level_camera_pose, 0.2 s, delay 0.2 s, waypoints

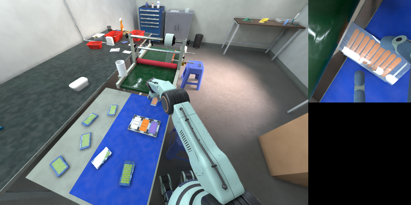R 11 729 672, 11 94 32, -27 33 -90, 114, tips 0 -112 126, 36 21 146, -36 21 146. Base. Head -7 50. Camera 734, 0 77 64, 100 0 0
R503682418511594532473533410114t500500500i500500500m500500500 B500500500 E500500

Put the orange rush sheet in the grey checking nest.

R503684418511594532472534410114t500499500 E503500
